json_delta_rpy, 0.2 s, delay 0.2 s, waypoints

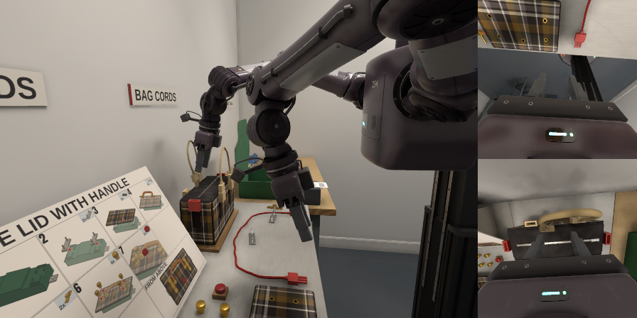R 630 -43 217, 24 0 -97, 1 -100 0, 54. L 314 259 171, -34 0 -94, -1 -100 0, 46. Base. Camera 344 735 410, 20 -96 -21, -98 -20 -3

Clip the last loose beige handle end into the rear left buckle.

{"right": {"position": {"x": 10.2, "y": 20.4, "z": -18.0}, "rotation": {"roll": 0.2, "pitch": -8.1, "yaw": -0.4}, "grip": 0.50}, "left": {"position": {"x": -0.1, "y": 0.0, "z": 0.2}, "rotation": {"roll": -0.1, "pitch": -0.3, "yaw": 0.0}}, "base": {"forward": -0.1, "left": 0.2, "turn_left": 0.0}}
